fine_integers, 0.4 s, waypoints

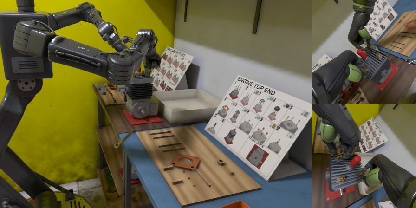R 531 -32 240, 0 9 -100, 62 78 7, 0, tips 15 36 124, 16 59 125, 6 44 66, -10 40 58, -21 40 53. L 459 40 242, 6 -8 -99, -92 39 -9, 0, tips 15 -36 124, 16 -59 126, 6 -44 65, -9 -41 58, -21 -40 53. Base. Camera 113 -1225 559, 34 87 -35, 94 -35 4
53073,-3223,24017,-10164,-29444,-1314,38,1529,3615,12407,1566,5898,12546,611,4409,6607,-996,4021,5828,-2146,4045,5273,45920,3992,24151,-17276,26124,-1649,41,1469,-3638,12385,1575,-5910,12577,648,-4450,6543,-945,-4121,5761,-2099,-3983,5251,0,0,0

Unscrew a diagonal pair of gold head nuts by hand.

53078,-3227,24105,-5264,-30601,-1397,0,1598,4794,11945,1782,4555,12063,613,4515,6307,-1063,4178,5626,-2146,4145,5073,45887,4001,24157,-21337,22830,-1405,0,1591,-4725,12017,1783,-4506,12026,648,-4450,6243,-1045,-4221,5661,-2068,-4005,5176,-3,7,1
